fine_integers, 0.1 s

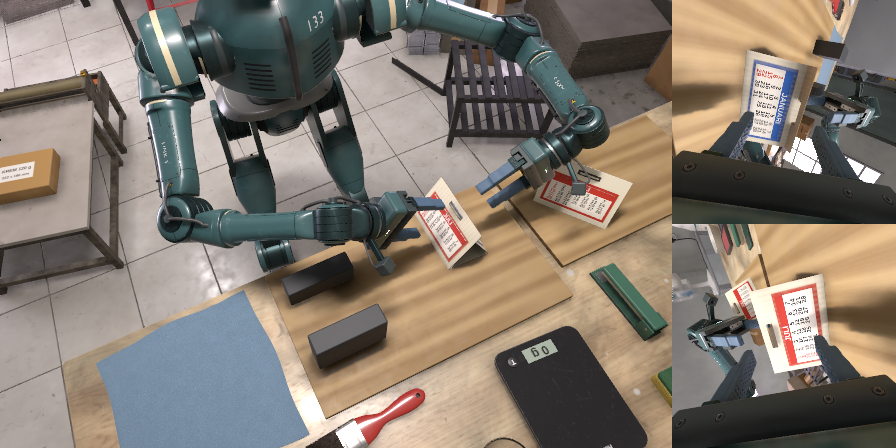R 486 129 110, -2 87 -50, 1 -50 -87, 74. L 482 269 108, 2 -87 -50, 1 -50 87, 74. Base. Camera 895 -174 908, -50 15 -85, 37 93 -5
48560,12891,11006,-20958,-246,74,7411,48227,26854,10782,20956,274,148,7386,0,0,0

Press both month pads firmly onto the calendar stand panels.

48555,11711,14869,-20971,-240,75,8118,48209,28022,14750,20951,261,137,8185,17,4,-1
